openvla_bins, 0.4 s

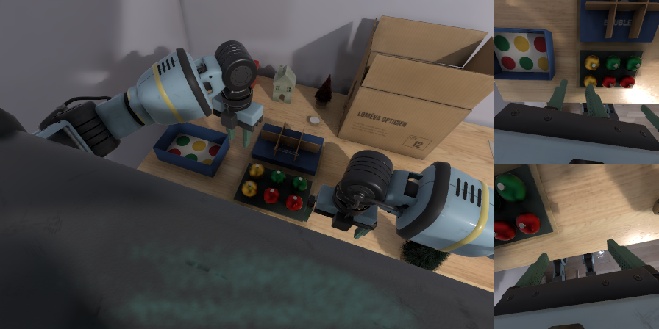R 201 143 575, 1 58 82, 94 28 -21, 110. L -22 -69 634, 1 58 81, 84 43 -32, 35. Base. Head 21 55. Camera 1430, 0 -58 -81

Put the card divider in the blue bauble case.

128 128 128 128 128 128 255 128 128 128 128 128 128 82 137 137 128 128 128
